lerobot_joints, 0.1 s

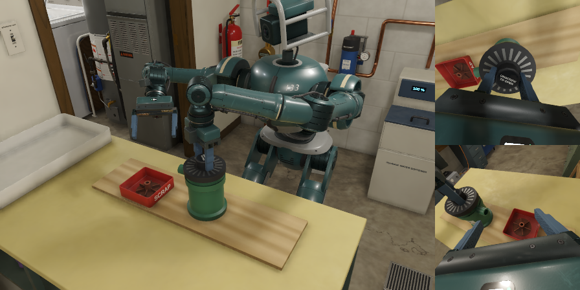R joints 89 76 -69 123 -94 54 18, 488 -229 200, 68 45 -58, 55 -83 0, 110. L joints 106 1 -84 58 -80 104 -146, 513 -28 180, 1 0 -100, 43 90 1, 46. Torso joints 250. Base. Camera 1172 463 730, -71 -48 -52, -54 84 -4
{"right_j1.pos": 89.0, "right_j2.pos": 76.1, "right_j3.pos": -69.2, "right_j4.pos": 123.3, "right_j5.pos": -94.3, "right_j6.pos": 53.7, "right_j7.pos": 18.1, "right_grip.pos": 100, "left_j1.pos": 106.2, "left_j2.pos": 0.5, "left_j3.pos": -83.7, "left_j4.pos": 57.9, "left_j5.pos": -79.8, "left_j6.pos": 103.8, "left_j7.pos": -146.0, "left_grip.pos": 42, "t1.pos": 249.7, "forward.pos": 0.0, "left.pos": 0.0, "turn_left.pos": 0.0}

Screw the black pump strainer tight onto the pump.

{"right_j1.pos": 89.0, "right_j2.pos": 76.1, "right_j3.pos": -69.2, "right_j4.pos": 123.3, "right_j5.pos": -94.3, "right_j6.pos": 53.7, "right_j7.pos": 18.1, "right_grip.pos": 100, "left_j1.pos": 106.6, "left_j2.pos": 0.4, "left_j3.pos": -84.0, "left_j4.pos": 57.9, "left_j5.pos": -79.5, "left_j6.pos": 103.8, "left_j7.pos": -138.9, "left_grip.pos": 53, "t1.pos": 249.7, "forward.pos": 0.1, "left.pos": -0.1, "turn_left.pos": 0.0}
